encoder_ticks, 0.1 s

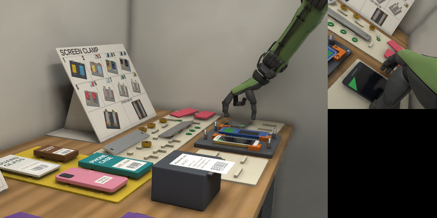R joints -39 49 36 22 82, 50 -666 40, 1 3 -100, 72 -69 -1, 80, tips 15 -1 124, 24 94 126, 6 94 125, -10 40 66. Torso joints 903. Base. Camera 812 574 345, -35 -91 -20, -94 35 4
1609,2600,2456,2302,2981,80,15,-1,124,24,94,126,6,94,125,-10,40,66,903,0,0,2048

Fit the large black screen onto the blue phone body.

1655,2577,2411,2293,2949,80,15,0,124,24,94,126,6,93,125,-10,40,65,903,0,0,2048
